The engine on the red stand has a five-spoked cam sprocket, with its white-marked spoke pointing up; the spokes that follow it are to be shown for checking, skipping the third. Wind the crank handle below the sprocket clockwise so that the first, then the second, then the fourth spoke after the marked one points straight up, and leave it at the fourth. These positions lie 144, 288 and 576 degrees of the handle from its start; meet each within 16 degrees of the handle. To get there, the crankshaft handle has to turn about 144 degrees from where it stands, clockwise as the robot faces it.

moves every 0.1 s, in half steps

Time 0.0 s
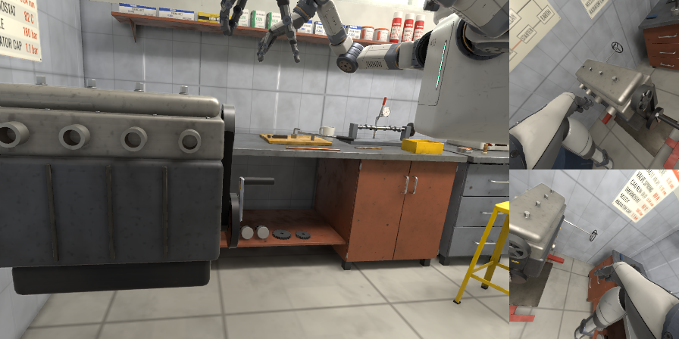C514 R520470510501600500402501519096t515488623i521606624m504606625r487607622l472604602e586462540 L502469408500600500598500481096t515512623i521394624m504394625r487393622l472396602e555457352

hold
R500504500 L500504500
R500514500e500514500 L500514500e500514500
R500528500e500528500 L500528500e500528500
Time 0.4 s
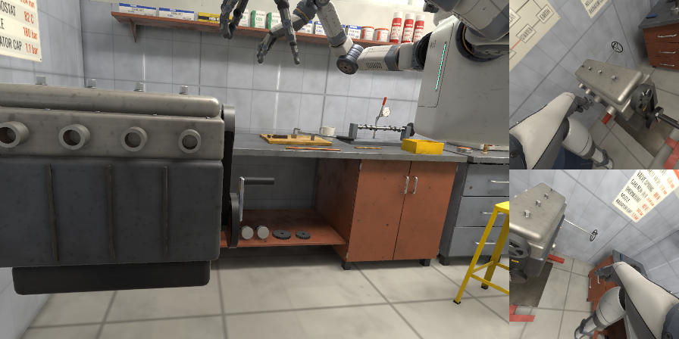C514 R520472510501600500402501519096t515488623i521606624m504606625r487607622l472604602e586463540 L502471408500600500598500481096t515512623i521394624m504394625r487393622l472396602e555458352

R500540500e500538500 L500538500e500538500
R500548500e502544502 L500548500e502544498
R500552500e504548502 L500552500e502548498
R500550500e502548500 L500550500e500548500
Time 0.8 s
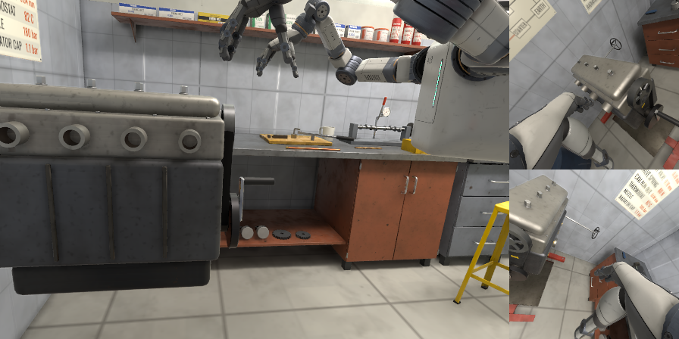C514 R520483510501600500402501519096t515488623i521606624m504606625r487607622l472604602e586473541 L502482408500600500598500481096t515512623i521394624m504394625r487393622l472396602e555468352

R500542500e500544500 L500544500e500544500
R500540500e498544500 L500542500e500542500
R500542500e500542500 L500542500e500542500
R500542500e500542500 L500542500e500542500
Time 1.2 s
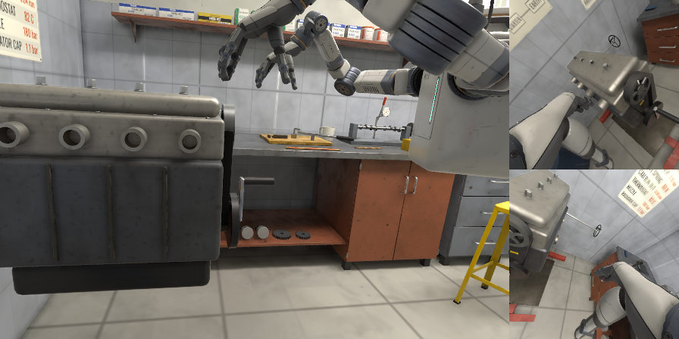C514 R520491510501600500402501519096t515488623i521606624m504606625r487607622l472604602e586482541 L502490408500600500598500481096t515512623i521394624m504394625r487393622l472396602e555477352

R500542500e500542500 L500542500e500544500
R500542500e500542500 L500542500e500544500
R500544500e500544500 L500542500e500544502
R500540500e498544498 L500540500e500542500
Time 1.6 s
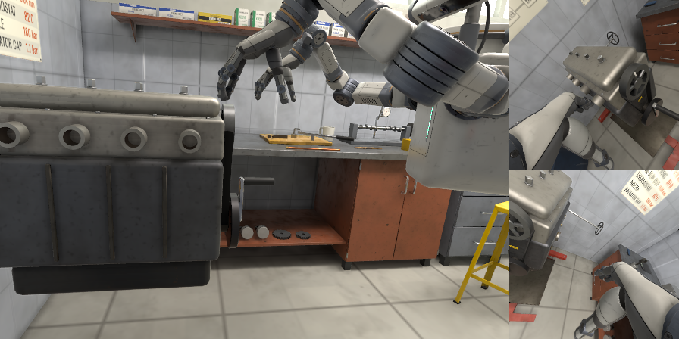C514 R520502510501600500402501519096t515488623i521606624m504606625r487607622l472604602e586492541 L502501408500600500598500481096t515512623i521394624m504394625r487393622l472396602e555487352

R500532500e496538498 L500532500e498536504
R500520500e496524498 L500518500e496524506
hold
hold
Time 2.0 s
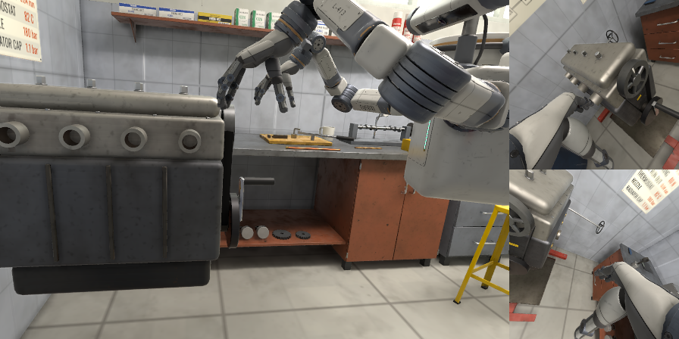C514 R520505510501600500402501519096t515488623i521606624m504606625r487607622l472604602e586497540 L502504408500600500598500481096t515512623i521394624m504394625r487393622l472396602e555492352

hold
hold
L500502500
R500504496498502500500t500509501i500491501m500491500r500491500l500493504
R504510488492508500500t500512501i500488501m500488500r500488500l500491505
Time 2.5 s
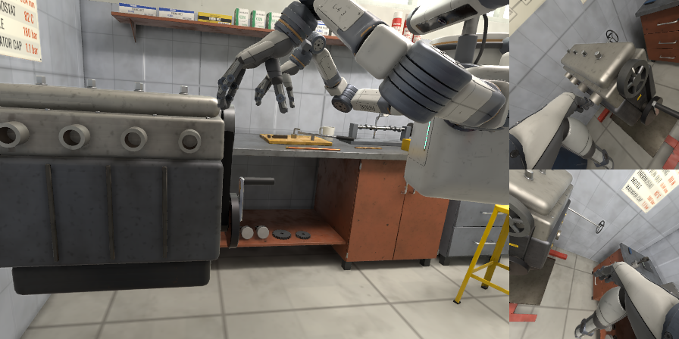C514 R520506509501600498402501520092t515494624i521599626m504601625r488601622l472600604e586497540 L502504408500600500598500481096t515512623i521394624m504394625r487393622l472396602e555492352

R506522476486516498500t500514501i500487500m500488500r500488500l501491504
R510534460480522498500t500512500i500489500m500488500r500488500l501490504e498512498
R512546444476526498500t500507500i500497500m500498500r500493500l500495502e504510502
R517556434474528496500t500502500i500498500m500498500r500498500l500495501
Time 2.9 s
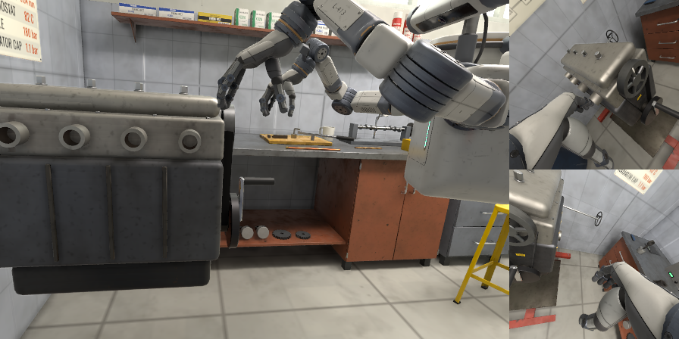C514 R522514499500599483407507536068t515507624i521588625m504590625r488588622l472590609e586500540 L502504408500600500598500481096t515512623i521394624m504394625r487393622l472396602e555492352

R517560430474528496500t500508500i500495500m500497500r500498500
R513562428476526498500t501521499i500488500m500493500
R511564426476526498500t500501500i500499500m500499500
R509564428474528496500t500493500m500499500l499504499
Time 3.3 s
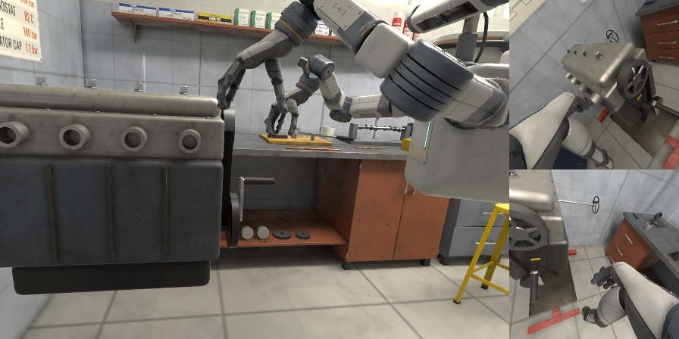C514 R525527483498594466416516552054t515516625i521582626m504586625r488586622l473585610e583507538 L502504408500600500598500481096t515512623i521394624m504394625r487393622l472396602e555492352

R507564428474528496500
R505566426474528498500l499504499
R499564426476526498500l499503499
R493564430476526498500
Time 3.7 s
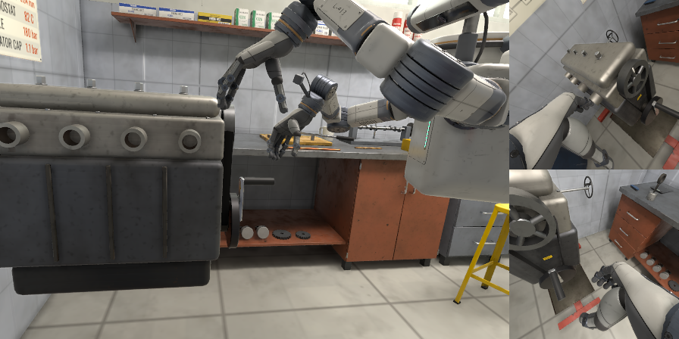C514 R525541466491586450428529563062t515509625i521585625m504586625r488586622l472589609e579516531 L502504408500600500598500481096t515512623i521394624m504394625r487393622l472396602e555492352

R485566432476528496500
R475566434474528496500
R467564438476526498500
R459562442482520500500
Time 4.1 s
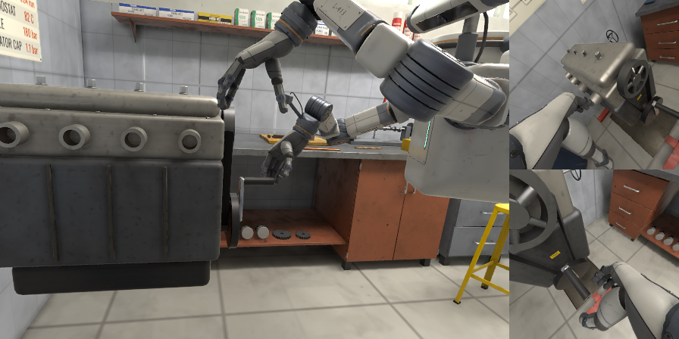C514 R519555452482577438442542570062t515508625i521585625m504586625r488586622l472588610e576527521 L502504408500600500598500481096t515512623i521394624m504394625r487393622l472396602e555492352

R454558448488514500500
R460546458
R468534468
R478522478
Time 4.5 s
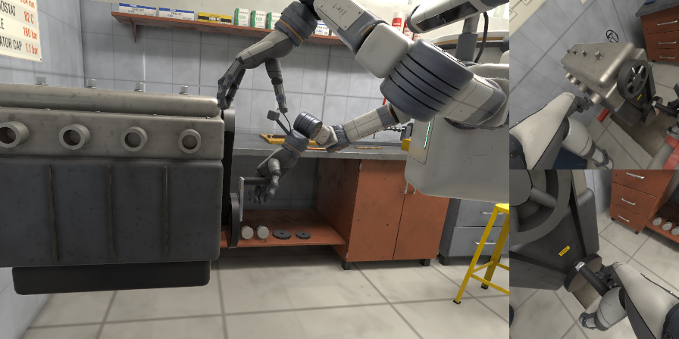C514 R511564443479574437445545571062t515508625i521585625m504586625r488586622l472588610e573531511 L502504408500600500598500481096t515512623i521394624m504394625r487393622l472396602e555492352

R486514486
hold
hold
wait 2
Rt500503500i500496500m500496500r500496500l498505498
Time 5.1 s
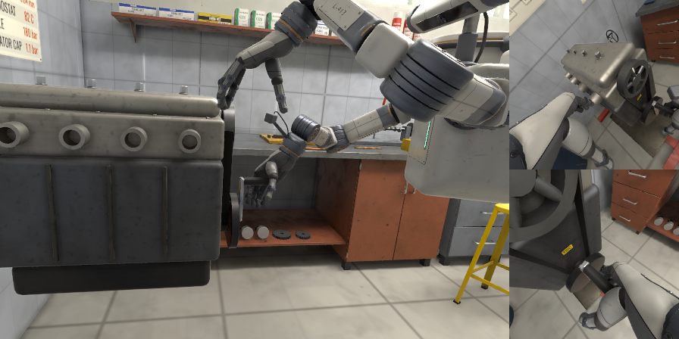C514 R510565442479574437445545571062t515508625i521585625m504586625r488586622l472588610e572531509 L502504408500600500598500481096t515512623i521394624m504394625r487393622l472396602e555492352

Rt502519500i500489501m500490501r499488500l495500500
Rt501521501i502490501m499489500r497487500l498485503
Rt502520500i502490500m500485496r499485497l498485503
Rt502516499i501489499m500485495r501485496l500485502
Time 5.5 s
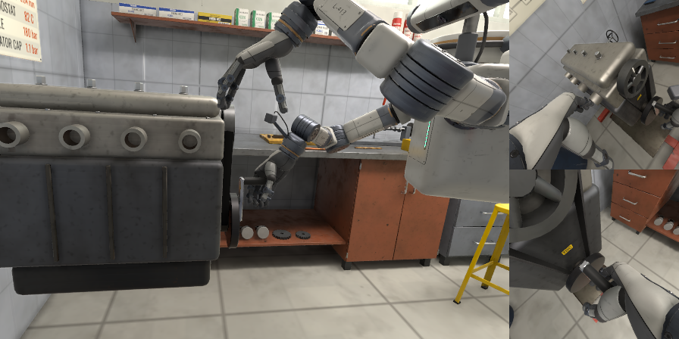C514 R510565442479574437445545571030t517529625i523574626m504572625r485572621l470574613e572531509 L502504408500600500598500481096t515512623i521394624m504394625r487393622l472396602e555492352

Ri499489499m501486494r502486495l502486500
Ri499490499m501487494r502487494l503488499
Rt500502500i499490498m501487492r501487494l503492499
Ri499489498m500488492r501488493l502495499
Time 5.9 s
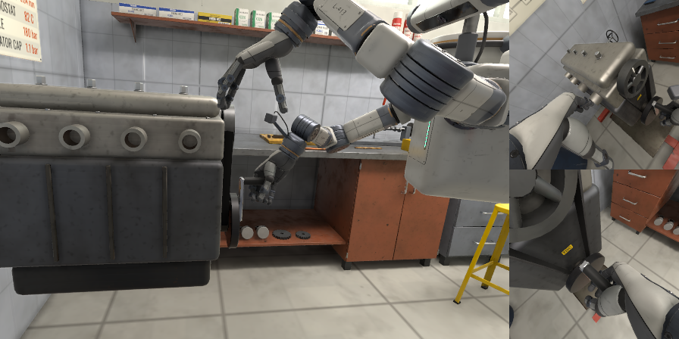C514 R510565442479574437445545571003t518539624i522560625m505554616r488553613l472558612e572531509 L502504408500600500598500481096t515512623i521394624m504394625r487393622l472396602e555492352

Ri499490497m500489491r502488492l503494498
Ri499491497m501489490r502489491
Rm501490490r502490491l502496498
R500500502i500496499m500491490r501491490l502496498
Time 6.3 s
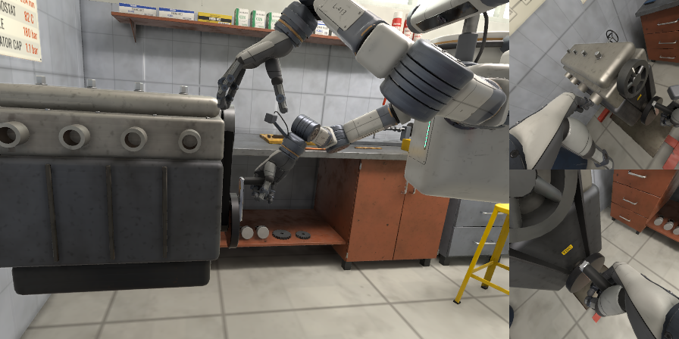C514 R510565442479575437445545571000t518538625i521550622m505539603r490538603l475552610e572531509 L502504408500600500598500481096t515512623i521394624m504394625r487393622l472396602e555492352

R498498510m500493490r501492490l502496498
R494498524m500495491r501494491l502496498
R488506544m500498493r500497493l501497498e512504528
R481516564m500499494r500499494l501497498e520506538
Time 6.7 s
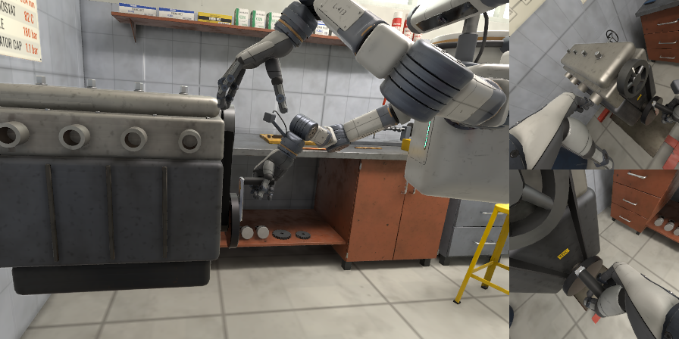C514 R509565445480574436444545570000t519533626i521548622m505533593r491530590l477547607e573531512 L502504407500600500598500481096t515512623i521394624m504394625r487393622l472396602e555492352

R473536590t498509498m500500495r500500495l501497498
R469560602t498517496m501501495r500500495l501497498
R471588594t499524494m501500495r500501496l501498498
R473610574t499523494m501500495l501498498
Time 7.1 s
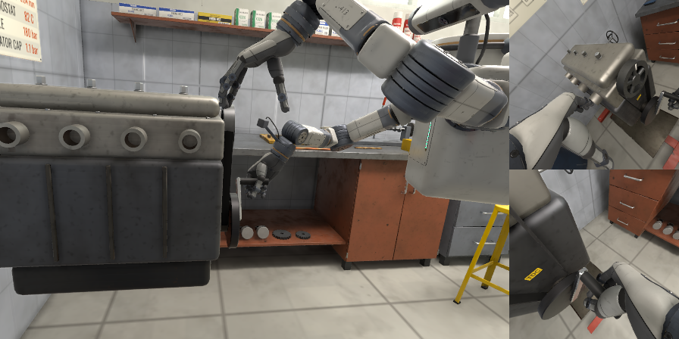C514 R505570460478574437444544571000t518535625i521547621m506533588r491530584l478543605e579532520 L503504408499600500598501481096t515512623i521394624m504394625r487393622l472396602e555492352

R480614552t499521494m500500497l501498498
R488614534t498520494m500500499l501498497
R494614512t498518494m500499500
R500616496t498514494l501498497
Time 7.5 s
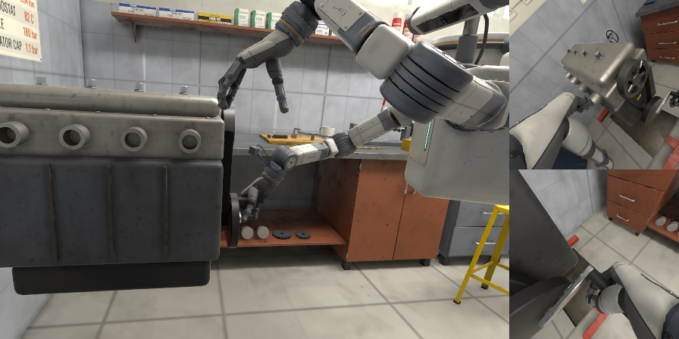C514 R500594468479575437445544571000t517542625i521552623m506535586r491531583l479541601e581538518 L502504408499600500598501481096t515512623i521394624m504394625r487393622l472396602e555492352

R508612476t498511495l501498497
R514608462t497508495m500498500l501498497
R518592448t497505496l502498496
R519570442t496502497l502498496
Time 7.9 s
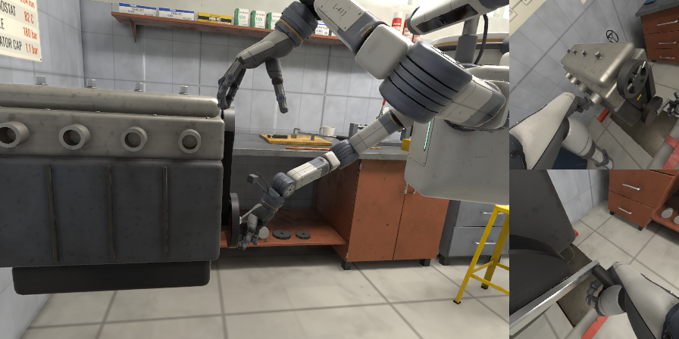C514 R501611463479575437445544571000t517542624i521552623m506534586r491531582l480539598e581544507 L502504408499600500598501481096t515512623i521394624m504394625r487393622l472396602e555492352

R514548444t496501498l502498496e494514454
R512532450t496500500l502498496e494508464
R510516464t496500501l502498496
R508508472t496501502l502498496
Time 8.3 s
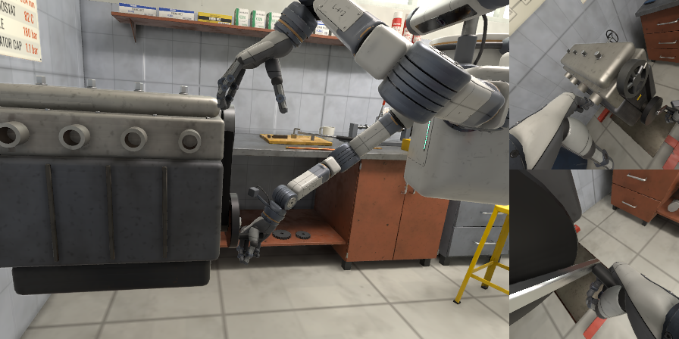C514 R503619456481574435444546569000t516538624i521549622m505533586r491531582l480536593e580545502 L502504408500600500598500481096t515512623i521394624m504394625r487393622l472396602e555492352

Rt497503501l502498496
Rt497505500l502499496
Rt498509498l502499496
Rt498512497l502499496
Rt499514495l502499496
Rt499511495l502499496
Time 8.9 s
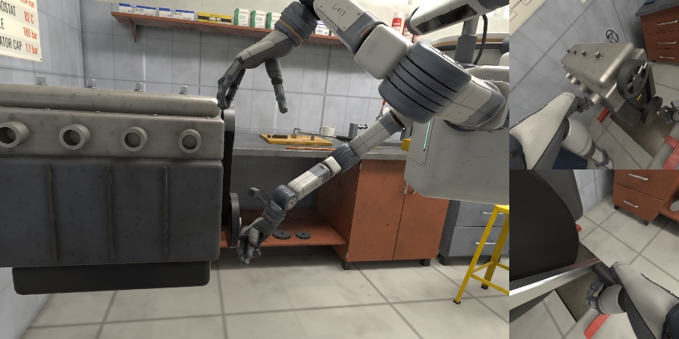C514 R503619455481574435443546568000t516539625i521549622m505534587r491531582l481534586e580545502 L502504408500600500598500481096t515512623i521394624m504394625r487393622l472396602e555492352

Rt498506495l502499496
Rt498505495l502500496
Rl502500496
R506506478t499506498
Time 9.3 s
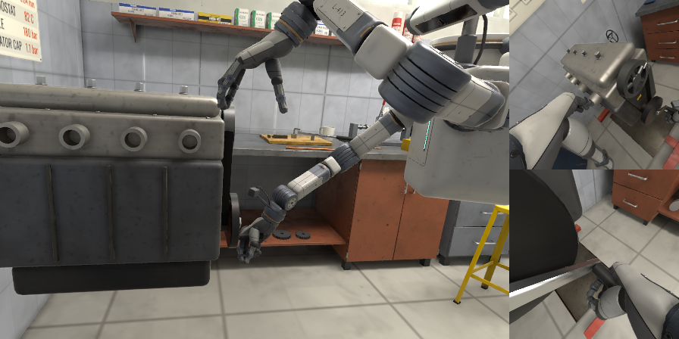C514 R503620456481574435444546569000t515539622i521549622m505532585r491531582l480533583e580545502 L502504408500600500598500481096t515512623i521394624m504394625r487393622l472396602e555492352

R508510468t499506500
R510514456t499506501r500500501e492502468
R515516434t499507501e488500456
R519514414e487500442
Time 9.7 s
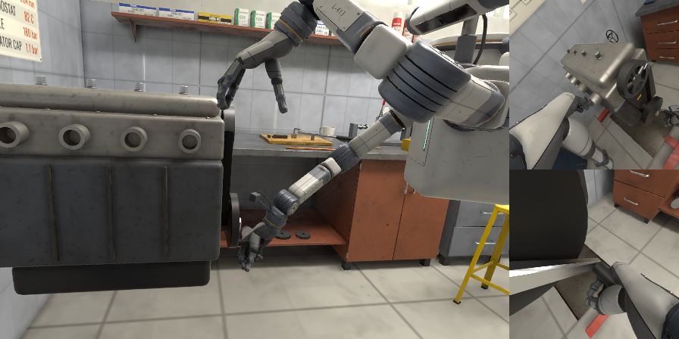C514 R505623450481574435444547569000t515538626i521549622m505534587r491530581l480533582e579545499 L502504408500600500598500481096t515512623i521394624m504394625r487393622l472396602e555492352

R521504394t500508499e485498432
R523488378t500509497e479490428
R523470378t501505498e479484430
R521454382t502501499i499496498e483484434
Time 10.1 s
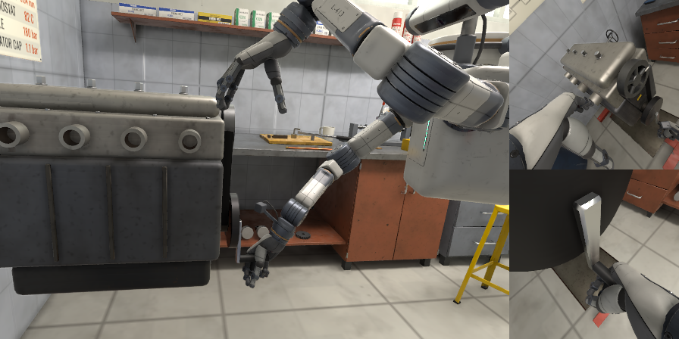C514 R509622432481573434446548569000t517540625i521551623m505534587r491530581l480533582e575544489 L501505408500600500598500481096t515512623i521394624m504394625r487393622l472396602e555492352

R517428392t502499499i499491496
R515408402i499488495
R509394424
R506388444
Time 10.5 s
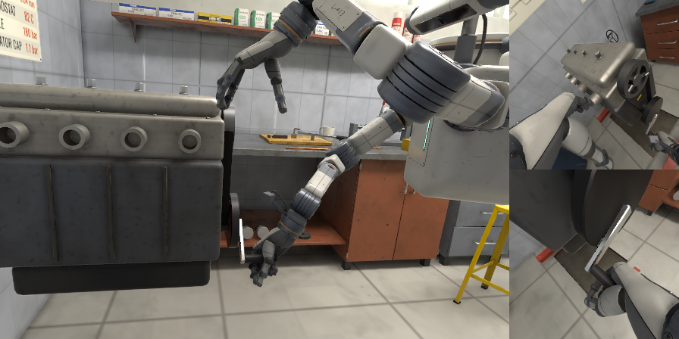C514 R512608416481573434447548569000t518537625i520548622m506533587r491530581l480533582e573540483 L501504408500600500598500481096t515512623i521394624m504394625r487393622l472396602e555492352

R502384464i500489495
R500386480e464448510
R498392494e464444518
R494406508
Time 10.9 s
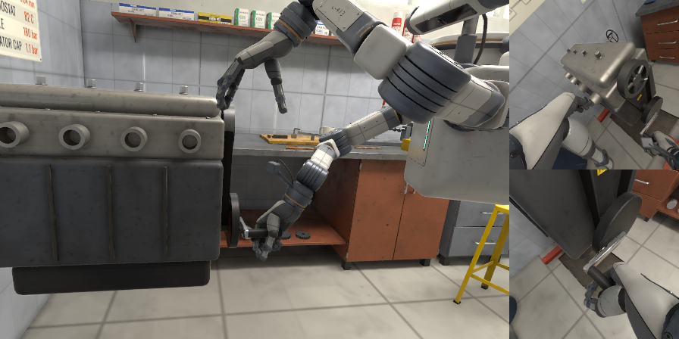C514 R513588413480574435446547570000t518536625i524544620m506533587r491530581l480533582e567532486 L501505408500600500598500481096t515512623i521394624m504394625r487393622l472396602e555492352

R494428512i496495497
R496448512i497497498
R496468508i498498499
Ri498499499
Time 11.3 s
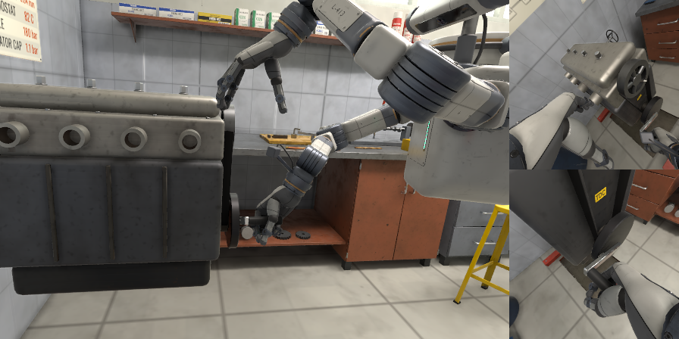C514 R512582415480574435446547570000t518536625i522547621m506533587r491530581l480533582e565528489 L501505408500600500598500481096t515512623i521394624m504394625r487393622l472396602e555492352

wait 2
Ri499494498
Ri499493497
Ri500491497
hold
